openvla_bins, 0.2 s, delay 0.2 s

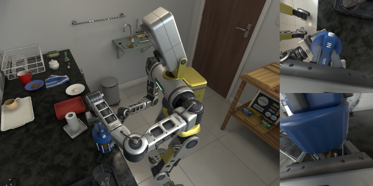R -203 273 958, -49 73 -47, -86 -31 40, 91. L -201 185 891, 1 77 64, -92 26 -30, 31. Base. Camera 872, -1 -77 -64

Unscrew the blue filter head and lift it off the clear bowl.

128 128 128 128 128 128 189 128 128 128 128 127 127 149 128 128 128
